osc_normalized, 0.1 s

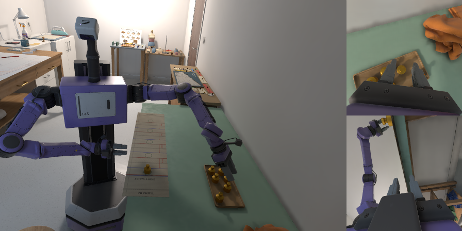R 278 125 2, 30 95 0, 0 0 -100, 30. L 693 517 101, 47 39 -79, 64 -77 0, 43. Base. Camera 1222 -43 715, -81 37 -45, 37 92 11

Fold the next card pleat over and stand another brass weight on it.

[0.000, 0.000, 0.000, 0.000, 0.000, 0.000, 0.36, 0.000, 0.000, -0.038, 0.000, 0.000, 0.000, 0.10, 0.000, 0.000, 0.000]
